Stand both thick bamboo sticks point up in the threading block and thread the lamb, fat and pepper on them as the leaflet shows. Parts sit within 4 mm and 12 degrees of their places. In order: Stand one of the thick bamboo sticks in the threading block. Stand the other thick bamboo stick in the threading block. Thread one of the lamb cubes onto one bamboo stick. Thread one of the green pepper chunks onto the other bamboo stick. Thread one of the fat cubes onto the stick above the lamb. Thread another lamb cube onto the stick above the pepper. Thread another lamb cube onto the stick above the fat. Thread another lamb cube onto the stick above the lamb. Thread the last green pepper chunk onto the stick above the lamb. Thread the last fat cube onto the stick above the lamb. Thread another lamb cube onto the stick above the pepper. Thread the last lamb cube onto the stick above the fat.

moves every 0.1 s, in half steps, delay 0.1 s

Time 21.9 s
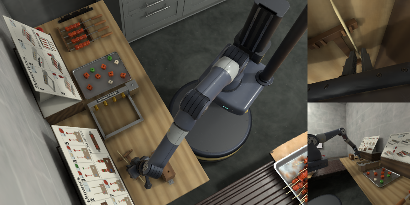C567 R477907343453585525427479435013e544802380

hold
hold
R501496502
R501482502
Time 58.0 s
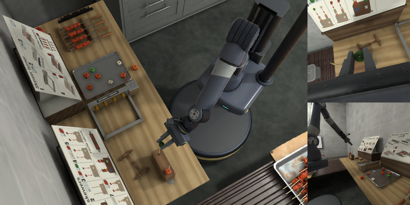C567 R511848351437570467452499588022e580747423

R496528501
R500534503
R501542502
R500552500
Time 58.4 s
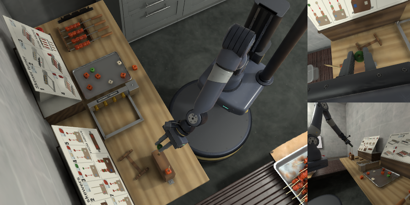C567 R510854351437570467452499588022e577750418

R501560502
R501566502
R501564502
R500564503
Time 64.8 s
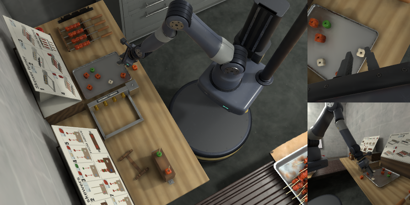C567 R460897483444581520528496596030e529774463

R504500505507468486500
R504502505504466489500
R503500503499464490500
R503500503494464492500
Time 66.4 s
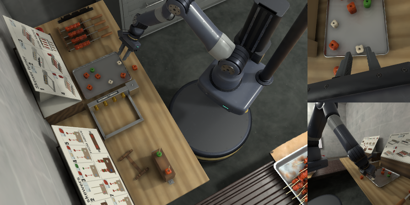C567 R463897487454578457434502575033e532782487

hold
hold
hold
R496514493500502500500
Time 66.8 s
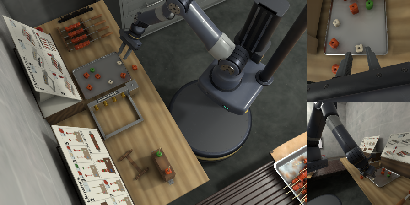C567 R463897487453576454431501572033e532783488

R488528486500504500500
R483534480500504500500
R481534477
R485528482501502502500
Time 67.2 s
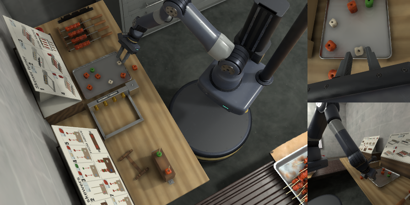C567 R460903484453576455432501574033e529787488

R490520488
R495508494
R497502497
hold
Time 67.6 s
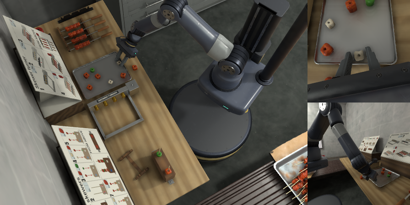C567 R458907482452576456433500574033e526790487

hold
R503498500500500500493
hold
R502498499500500500493
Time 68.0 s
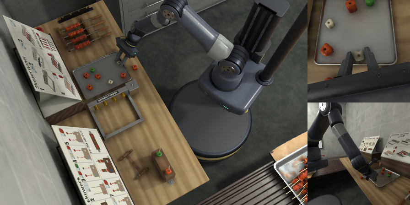C567 R458907482452576456433500574026e526790487

hold
R502498499500500500493
hold
R502496499
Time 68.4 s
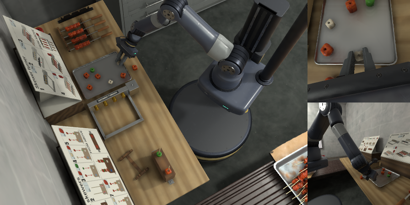C567 R458907482452576456433501574020e526790486

R500482500
R502464499500500500493
R505436493500500503504
R509410482498502504500
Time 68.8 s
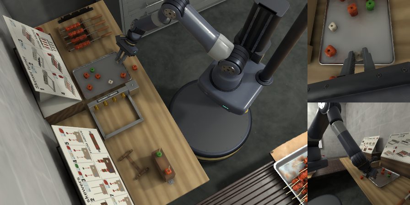C567 R458903482452576456433501574020e527788486

R517406465498502504500
R526416447500504503500
R533426431500504503500
R538440421500504503500
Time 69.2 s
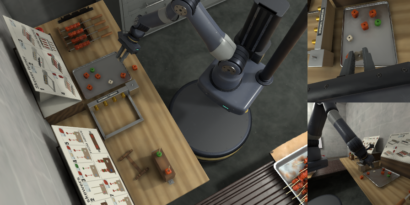C567 R462882473448574457435499576020e536772478

R543448414498504504500
R543452412497504503500
R543454412498506501500
R545456410498506501500
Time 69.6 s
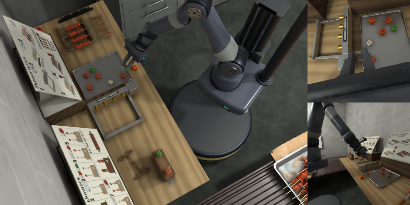C567 R470871455445573458438498578020e546760466

R546458412498504501500
R546460412500504503500
R546462415498504504500
R549462412497504503500
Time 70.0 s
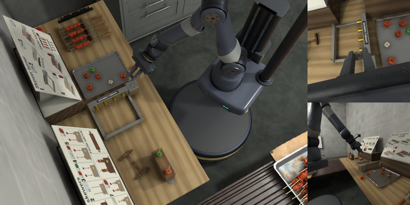C567 R480862436442572461441497581020e559751454

R550464411498504501500
R550468414498504501500
R553470411498504501500
R555472413497504500500
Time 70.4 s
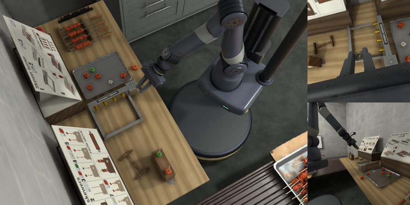C567 R489856419440570462444496583020e573746446

R556474411
R556476411497502500500
R557478413499504498500
R557480413499504498500
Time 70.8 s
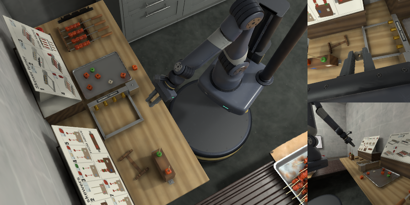C567 R500850400438570464447497585020e585743443

R559484412499502496500
R560488413500502494500
R562490415500502494500
R562490415500504494500
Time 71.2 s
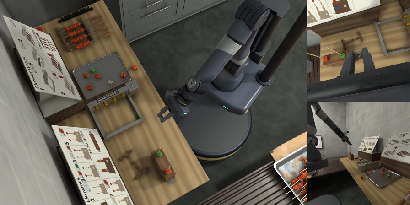C567 R514846378439571466450498586020e590743442

R562490412500504494500
R560494413502502493500
R555498413502500493500
R548500408500500494500
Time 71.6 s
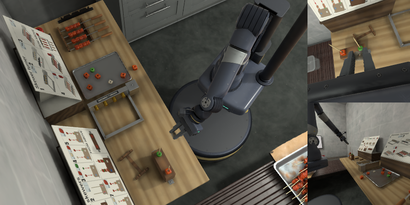C567 R525844361440574469452498588020e589744435

R535506411
R520510421
R509510443
R502506465
